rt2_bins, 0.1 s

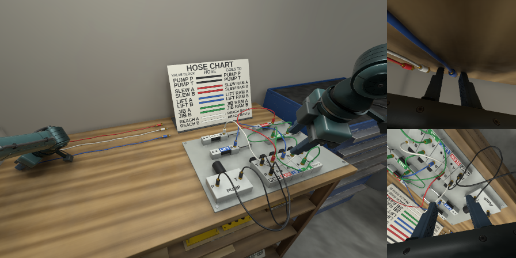R 448 -255 1085, 41 8 -91, -90 22 -38, 50. L 553 619 895, 1 83 -56, -100 2 0, 28. Base. Head 0 34. Camera 118 0 1343, 83 0 -56, 0 -100 0

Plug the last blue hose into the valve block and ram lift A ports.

0 128 128 128 128 128 128 138 128 128 128 128 128 128 191 128 128 128 128 128
